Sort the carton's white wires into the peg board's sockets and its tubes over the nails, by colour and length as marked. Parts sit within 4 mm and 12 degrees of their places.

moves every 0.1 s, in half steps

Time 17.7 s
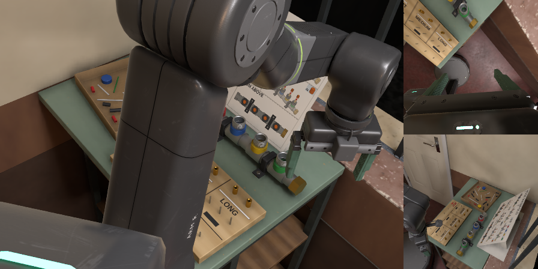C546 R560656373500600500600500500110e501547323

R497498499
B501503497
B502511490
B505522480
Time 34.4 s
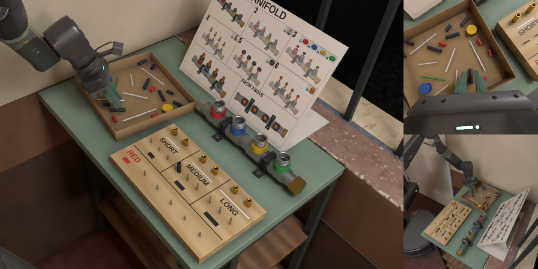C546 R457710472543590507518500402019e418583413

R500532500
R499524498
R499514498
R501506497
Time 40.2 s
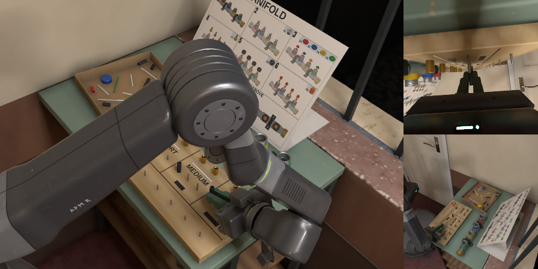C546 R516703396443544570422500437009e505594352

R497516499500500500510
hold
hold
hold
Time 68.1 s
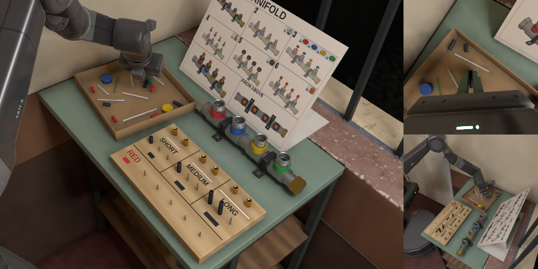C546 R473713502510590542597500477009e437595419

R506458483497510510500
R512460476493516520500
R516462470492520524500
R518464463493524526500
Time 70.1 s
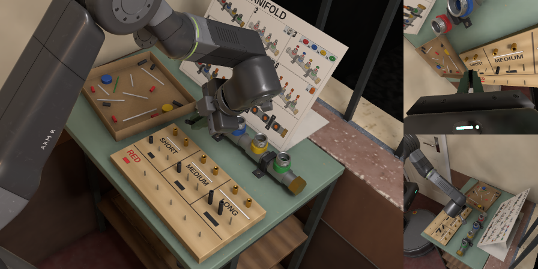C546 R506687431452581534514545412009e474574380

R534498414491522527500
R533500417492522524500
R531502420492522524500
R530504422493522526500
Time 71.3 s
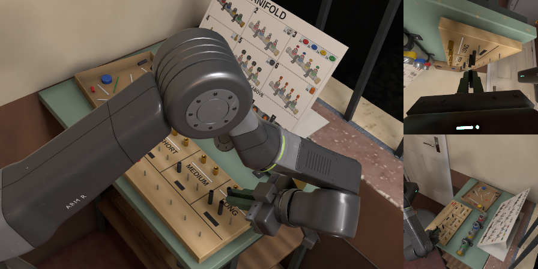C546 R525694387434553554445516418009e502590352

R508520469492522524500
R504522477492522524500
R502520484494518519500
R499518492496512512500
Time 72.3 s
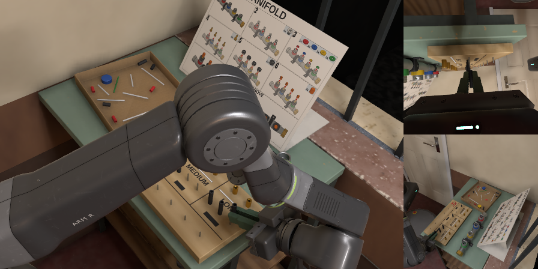C546 R527699382435544562431500427009e509598346

R495504504
R496510501
R497516499
R497522499
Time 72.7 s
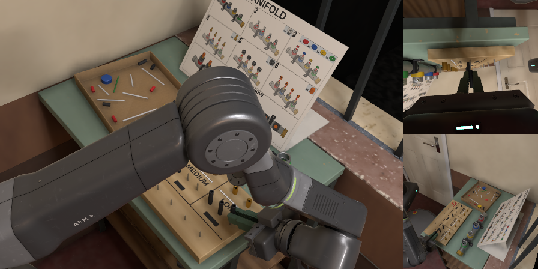C546 R526702383435544562431500427009e510600347

R497526499
R498522501
R497516499500500500510
hold
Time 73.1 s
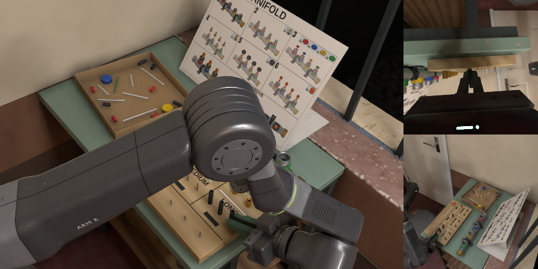C546 R526707383434544562432500427009e511604347

R497500499
R498498501
R499496498
R507482491
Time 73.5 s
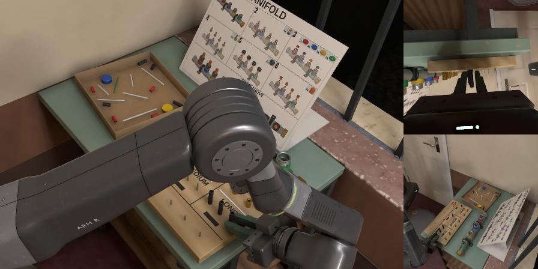C546 R526707383434544562432500427019e511604347

R515464484499502498500
R518444485493502494500
R512432491488502490500
R498436505481504484500
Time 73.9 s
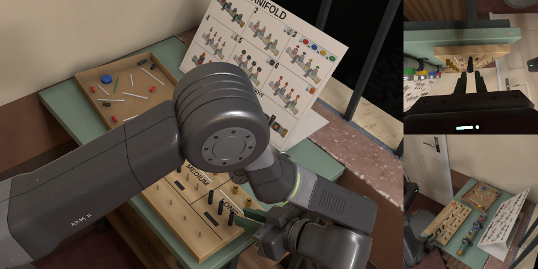C546 R530696380437550560430499428019e507594345

R482448520473504480500
R469456536470504477500
R460462547470504477500
R450468555470504477500
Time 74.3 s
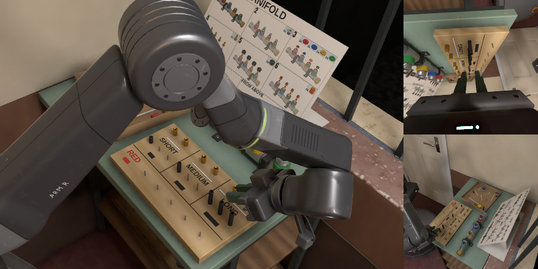C546 R524686387449571549428496431019e491575352

R442472563472506476500
R436478569473506478500
R433482572473504478500
R432488573473504480500
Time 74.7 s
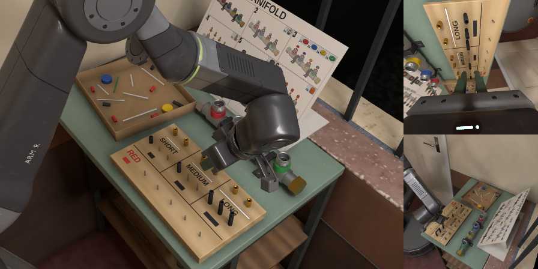C546 R511682402464587533424494435019e471563362

R430492574475504480500
R430498574476504481500
R430500574476504481500
R432504575478506481500
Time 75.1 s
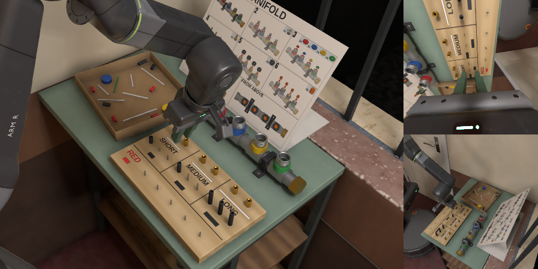C546 R496681419479596516421493439019e454558372

R432506573478506481500
R431510571476504481500
R432514573476504481500
R433520571476504481500
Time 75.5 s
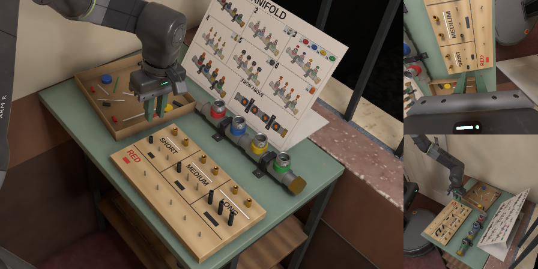C546 R481684436493600498418493443019e442561385

R435522570476506481500
R435528570475506480500
R436534567474504478500
R442540561473504478500
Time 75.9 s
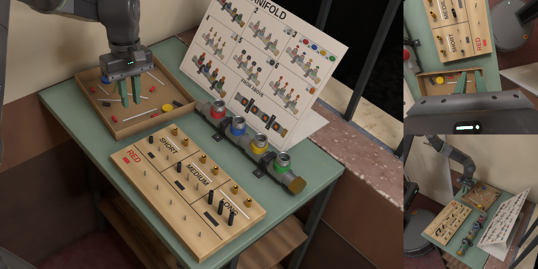C546 R466690452509597478415496447019e431572402

R450544553473506478500
R459548544473506478500
R468550534473504478500
R480550520481504484500
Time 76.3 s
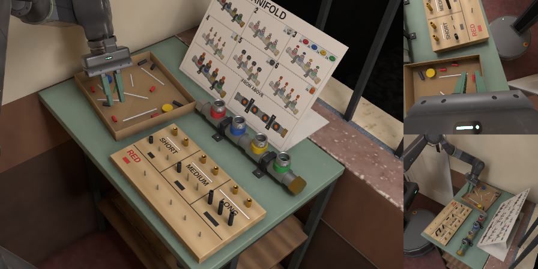C546 R457699461522589459413499451019e422591419

R490544508491502493500
R496524500497500497500
hold
hold
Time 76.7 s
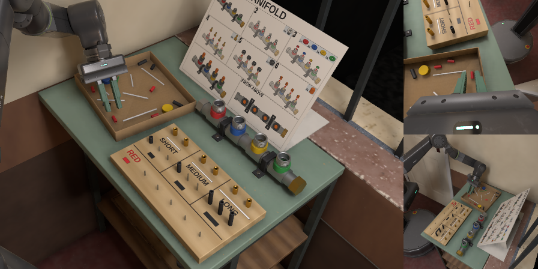C546 R455707463527584453412501452019e420599423

hold
R502514495499500503500
R501528491499502503500
R500530494
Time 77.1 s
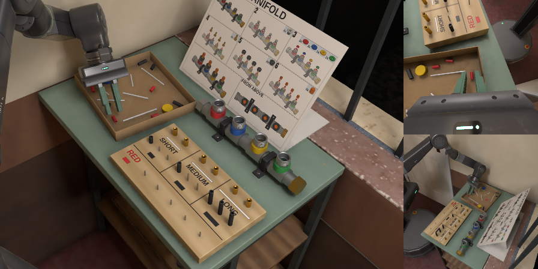C546 R455710463525584452412500453019e421601424

R500522496
R501514497
R501508497
R499504498
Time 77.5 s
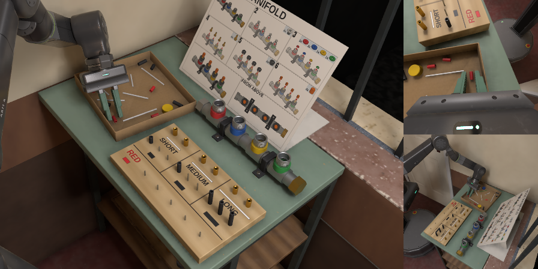C546 R455714463525584452412500453019e421603425

hold
hold
R501498497500500500481
hold
hold
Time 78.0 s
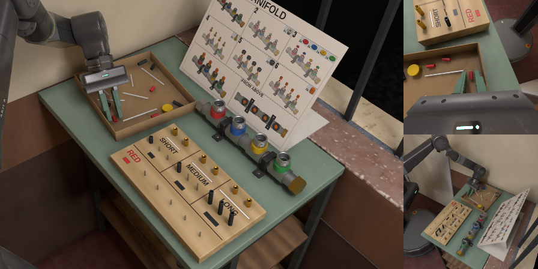C546 R455715463525584452412500453019e421603425

hold
R501494497
R502480495
R503464492503498503500
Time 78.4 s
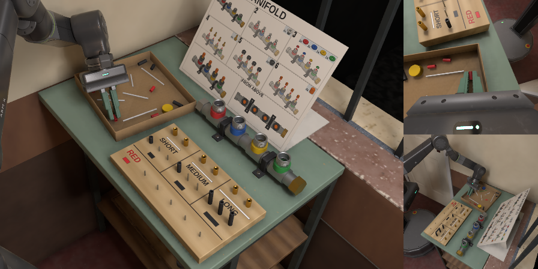C546 R455714462525584452412499453008e421602425

R509452484512496510500
R517448472519496516500
R526448460523494521500
R532450449526492522500
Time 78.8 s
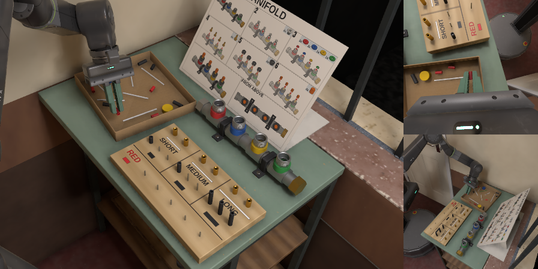C546 R459702457517592464414496449008e425586415

R539454438526492524500
R542460430526492524500
R547466426526494522500
R547470422525494520500
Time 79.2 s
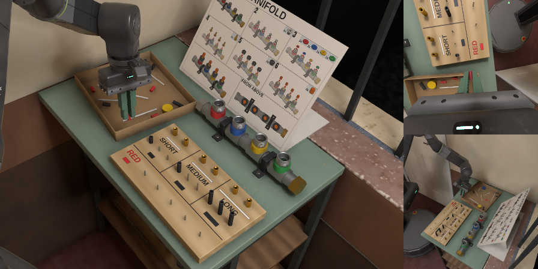C546 R468694442501599484418492443008e435568397

R549476419523492521500
R549480419522492519500
R550484419522494519500
R550488419522494519500
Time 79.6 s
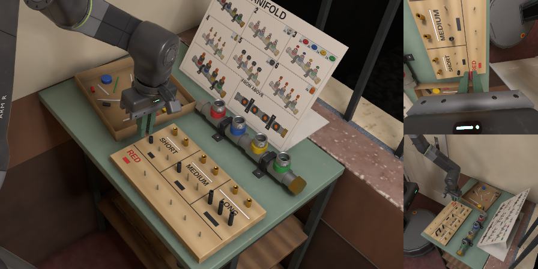C546 R479689425486599502423491437008e445560381

R550492419520492520500
R550496419520492520500
R550500417523492521500
R550502417523492521500
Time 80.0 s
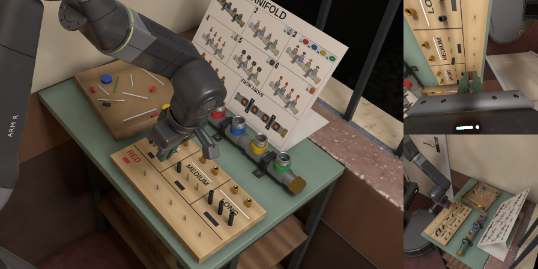C546 R491688407470594518428491431008e458559369

R550506419523492521500
R549510419523492521500
R545516423526492522500
R541520429526492522500
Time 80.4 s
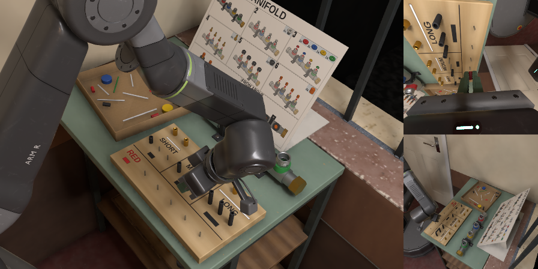C546 R501690391456584531433492426008e476565359

R536524437526492522500
R531526446526492522500
R524530457526492522500
R516532468525494520500
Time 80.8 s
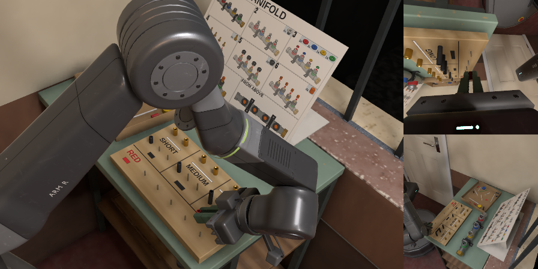C546 R509697377439565545439497421008e495579350

R510530481519494516500
R503524492513496512500
R499514496
hold
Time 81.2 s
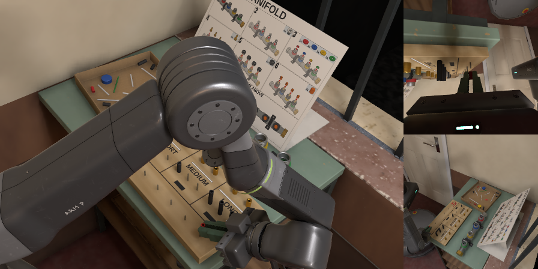C546 R511702374432554549441500419008e503590348

hold
hold
R498498501
hold
R496498501
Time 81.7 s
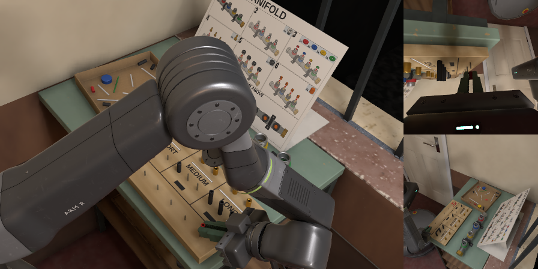C546 R511702374432554549441500419008e503590348

R494498502
hold
hold
hold
R497502499
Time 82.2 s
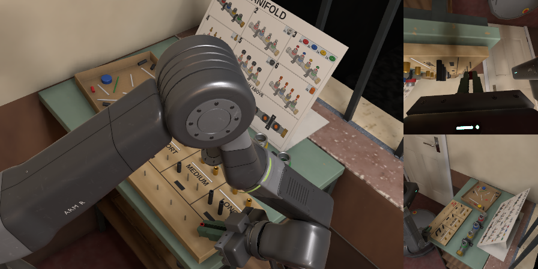C546 R511702375432554549441500419008e503589348

R497504499
R497508499
R497512499
R497516499
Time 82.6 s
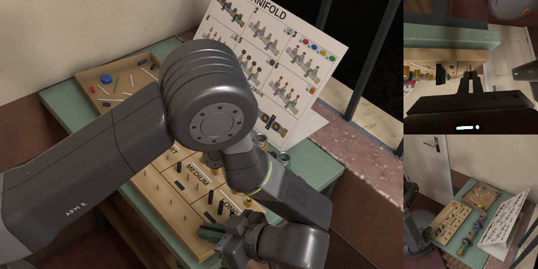C546 R511705375432554549441500419008e504591348

R497516499
R498514501
R498510501500500500511
hold
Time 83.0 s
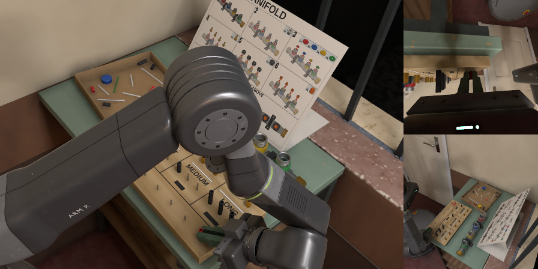C546 R511708375432554549442500419008e506593349

hold
hold
R497500499
hold
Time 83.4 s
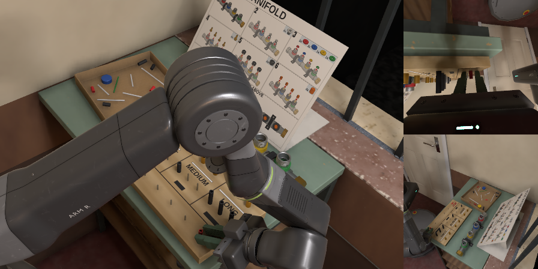C546 R511708375432554549441500419019e506594348

R499496498
R508482493
R517464489499500498500
R526444496498500494500
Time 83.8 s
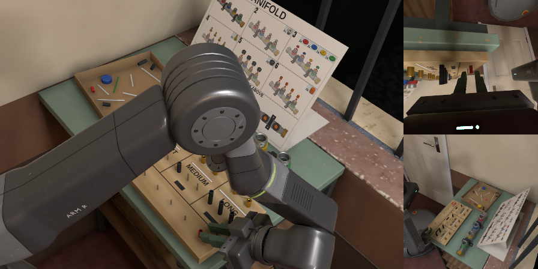C546 R514703373432555549441500419019e505591347

R532430505494500489500
R527434520487500482500
R516444537481498473500
R507454551480498469500
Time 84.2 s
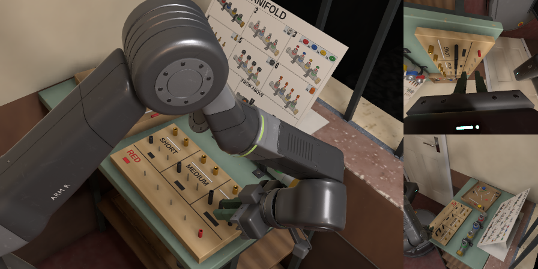C546 R519690378440568543442500419019e494578350

R502460561480500469497
R497466572478500470497
R492470580478500470497
R487476589480500471500
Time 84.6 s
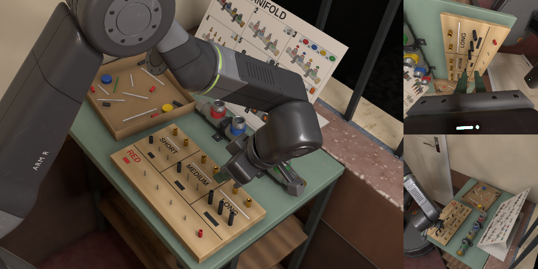C546 R518682396460587528442500418016e478567360

R482480594482500470500
R481486595480500471500
R479492596481500473500
R477496597483498472500
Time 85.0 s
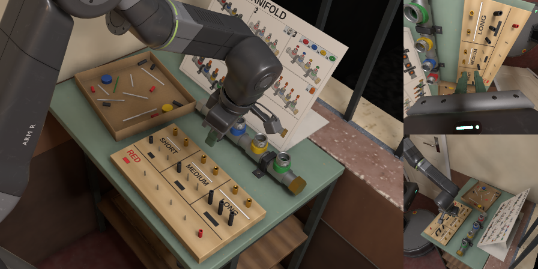C546 R515680418480597514443500418016e465564372

R474500595483498472500
R474504594484500474500
R474508594484500474500
R474512594483500472500
